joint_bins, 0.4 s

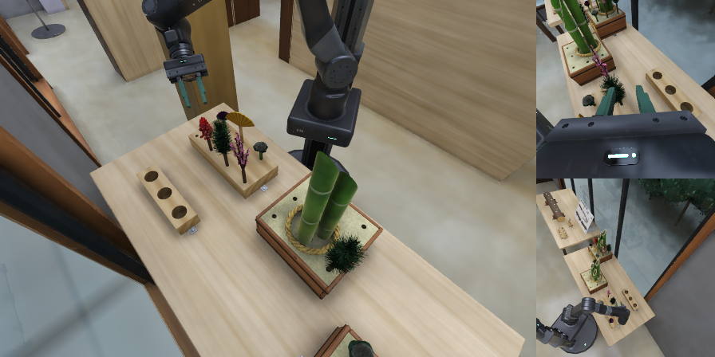R joints 63 36 78 53 85 68, 397 -349 298, 63 51 -58, 59 -80 -6, 37. Torso joints 452. Camera 880 38 736, -55 -19 -82, -33 95 0

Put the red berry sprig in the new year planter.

147 167 106 109 147 91 85 128
